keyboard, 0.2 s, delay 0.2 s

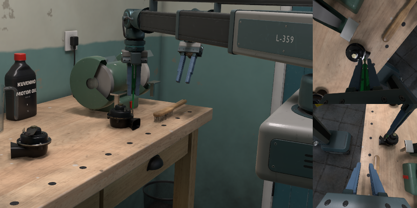R 104 256 1557, -21 87 -45, -90 1 44, 24. L -66 287 1453, 0 100 0, 98 0 20, 14. Camera 1289, 1 22 98, 100 -4 0

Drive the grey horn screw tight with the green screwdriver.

L> e6 x9
